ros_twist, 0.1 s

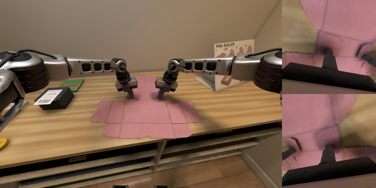R 555 -111 21, 6 26 -96, 0 -97 -26, 0. L 557 54 21, 6 -25 -97, 0 -97 25, 0. Base. Head 0 40. Camera 124 0 402, 77 0 -64, 0 -100 0

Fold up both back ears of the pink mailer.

right_twist: {linear: {x: -0.120, y: -0.015, z: 0.179}, angular: {x: -0.18, y: -0.01, z: -0.01}}
right_gripper: {position: 0.000}
left_twist: {linear: {x: -0.126, y: 0.015, z: 0.182}, angular: {x: 0.20, y: -0.04, z: 0.02}}
left_gripper: {position: 0.000}
cmd_vel: {linear: {x: 0.000, y: 0.000}, angular: {z: 0.00}}
head: {pan: 0.00, tilt: 0.00}
